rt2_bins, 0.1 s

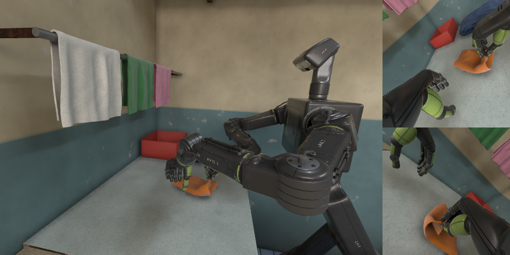R 419 67 98, 30 -5 -95, 94 -12 31, 0, tips 15 40 125, 21 53 126, 2 51 125, -13 47 122, -27 49 109. L 506 227 132, 5 -7 -100, -61 79 -9, 49, tips 14 -15 125, 21 -79 125, 4 -79 125, -13 -80 121, -28 -82 109. Base. Camera 324 858 487, 23 -95 -21, -97 -24 4

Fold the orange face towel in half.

0 128 123 125 128 125 127 255 128 128 128 128 128 128 128 128 128 128 128 128 128 128 128 128 128 128 128 128 128 124 128 128 128 128 128 128 128 128 128 128 128 128 128 128 128 128 128 128
